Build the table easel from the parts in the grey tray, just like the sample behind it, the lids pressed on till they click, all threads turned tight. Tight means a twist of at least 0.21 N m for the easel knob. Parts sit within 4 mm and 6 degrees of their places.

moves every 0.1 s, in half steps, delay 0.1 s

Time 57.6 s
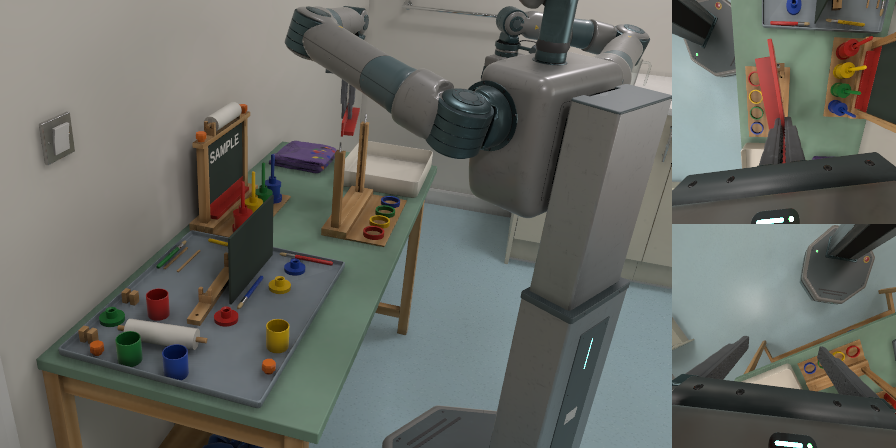C527 R624637717500600501424500435128e708581718 L517642707500600499401500516005e492568626

L516548514
L502536501
L499520497
L501508498
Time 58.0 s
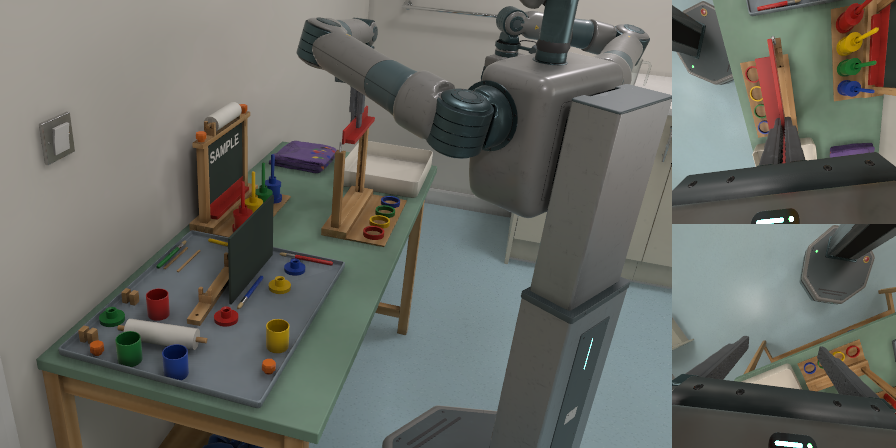C527 R624637717500600501424500435128e708581718 L522650712500600500405500530005e496574631

L501504498
hold
hold
hold
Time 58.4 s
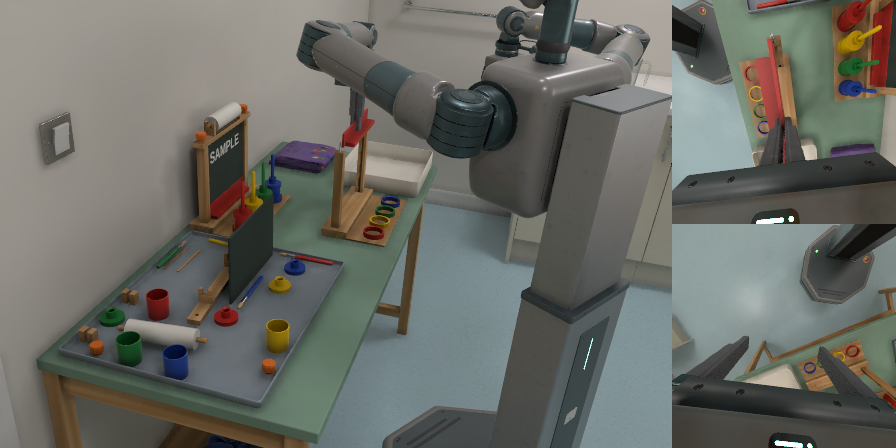C527 R624637717500600500424500435128e708581718 L522652713500600500404500530005e496575631

hold
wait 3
L500498494
hold
hold
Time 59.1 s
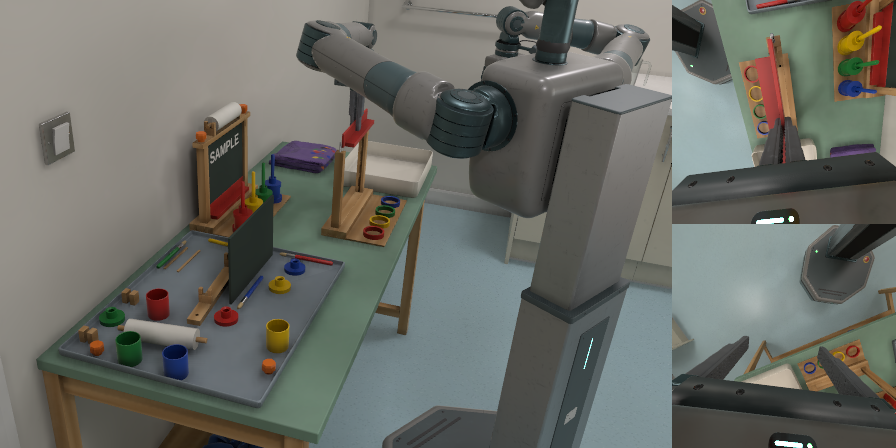C527 R624637717500600500424500435128e708581718 L522652712501600500404500529005e496575631

hold
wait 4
L496494499504500499500
L495492502510500497500
L493496502510498497500
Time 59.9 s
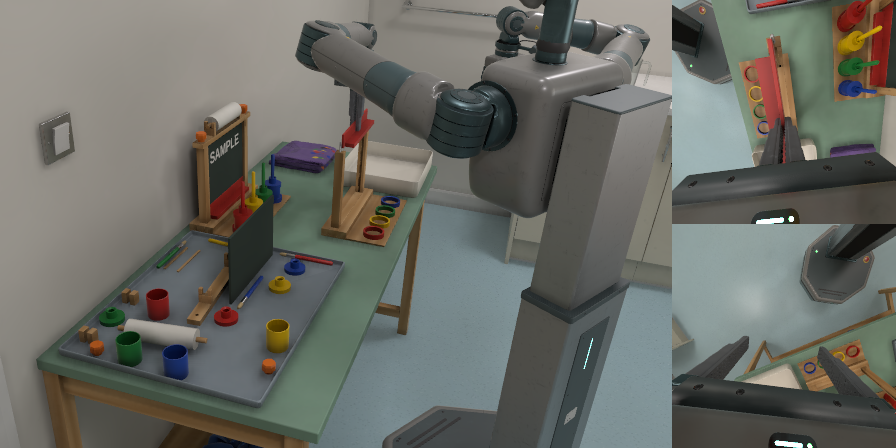C527 R624637717500600500424500435128e708581718 L522652712501600501404500529005e496575631

L496504499
L499510497
L499512496
L498508493
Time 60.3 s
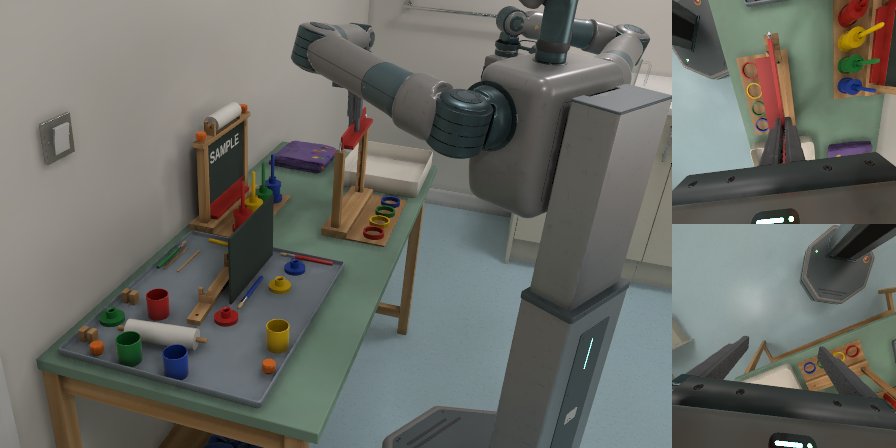C527 R624637716500600501424500435128e708581718 L521652713502600505404500529005e493576629

L498504489502500501500
L497502490499500502500
L498502493
L501502496496500501500
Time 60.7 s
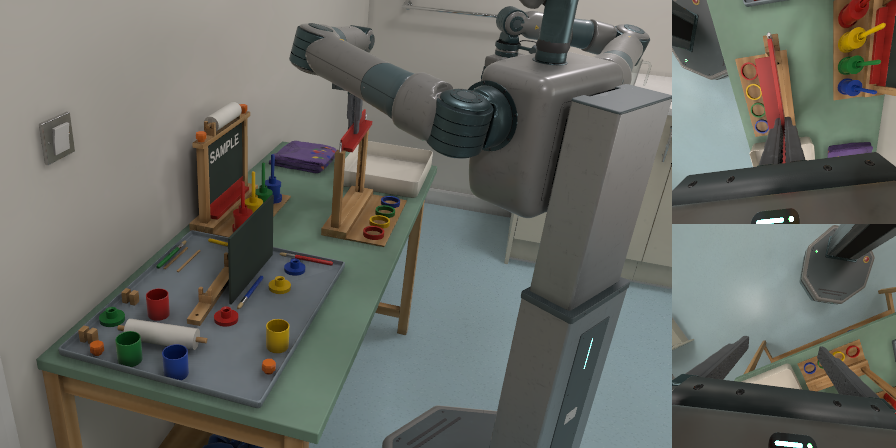C527 R624637717500600500424500435128e708581718 L521654712501600505404500529005e492576628

L501504498495500502500
L501504498495500502500
L501506498495500502500
L503506499
